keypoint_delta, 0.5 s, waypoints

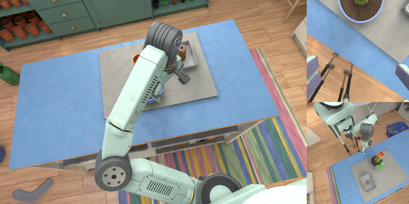R -10 606 318, 0 100 0, 68 0 73, 120. Base. Camera 899, -9 92 38, 99 10 0

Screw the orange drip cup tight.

done
